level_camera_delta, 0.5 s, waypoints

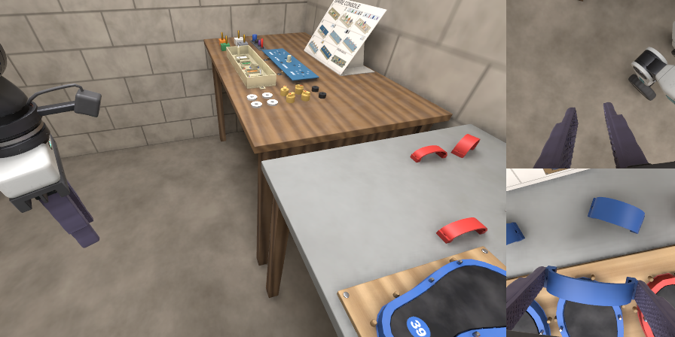R 507 342 32, 1 100 -1, -8 -1 -100, 115. L -267 326 227, 0 100 0, 61 -1 -79, 35. Base. Camera 440, 0 66 75, 100 0 0

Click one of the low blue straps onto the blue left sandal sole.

R396516600501469501490 L500500500500500500500 B500500500
